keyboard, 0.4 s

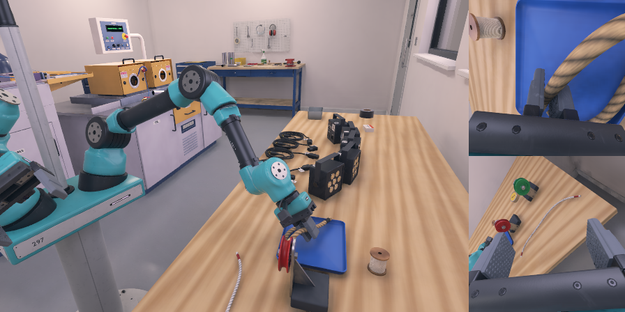R -345 242 379, 72 49 -49, -69 48 -54, 94. L 185 487 611, 52 76 -39, -71 64 29, 10. Camera 1329, -2 38 92, 100 4 0

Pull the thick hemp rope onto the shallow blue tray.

L> a1 f9 s7 x10
